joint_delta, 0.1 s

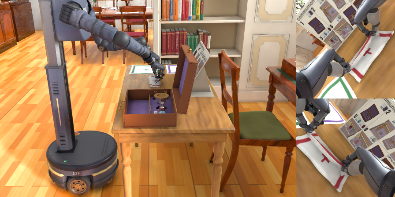R joints 67 19 -106 78 34 -43 69, 581 -18 44, -1 0 -100, 94 35 -1, 0, tips 14 37 126, 24 50 126, 6 51 126, -10 43 56, -22 42 51. L joints 16 15 -20 93 18 -66 1, 557 151 60, 0 1 -100, -94 33 0, 0, tips 15 -40 125, 22 -46 124, 7 -47 126, -10 -43 56, -22 -42 51. Torso joints 771. Base. Camera 500 -2034 742, 0 92 -39, 100 -1 -2

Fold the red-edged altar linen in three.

R494503501507489497507500t501517495i498494498m500493497r500500500l500500500 L482503499512495506504501t504470485i497513494m498514491r500500500l500500500 B500500500
